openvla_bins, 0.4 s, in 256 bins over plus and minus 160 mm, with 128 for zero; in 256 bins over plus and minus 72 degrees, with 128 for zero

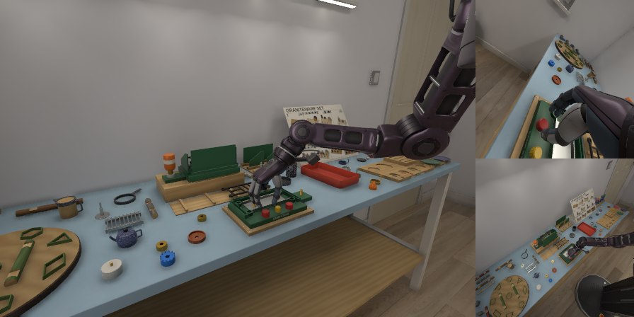R 77 115 613, 2 96 29, -97 9 -24, 30, tips 13 18 105, 20 60 106, 5 60 105, -9 33 55, -18 33 50. Base. Camera 355, -1 -96 -29

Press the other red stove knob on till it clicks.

128 130 129 128 128 128 94 128 128 128 128 128 128 128 128 128 128 128 128 128 128 128 128 128 128
